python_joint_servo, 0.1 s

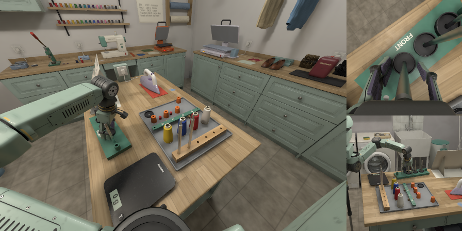R joints -60 110 86 106 84 94 69, 727 98 926, 11 25 -96, 91 -42 0, 65. Torso joints 617. Base. Head -24 40. Camera 234 -34 1357, 70 -31 -64, -40 -91 0
arm.servo_j([-1.043, 1.921, 1.505, 1.843, 1.474, 1.644, 1.204])
arm.gripper.move(0.065)
torso.move(0.617)
base.move(0.000, 0.000, 0.000)
head.move(-0.416, 0.697)

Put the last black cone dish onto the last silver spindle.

arm.servo_j([-1.044, 1.961, 1.456, 1.808, 1.427, 1.683, 1.233])
head.move(-0.414, 0.696)
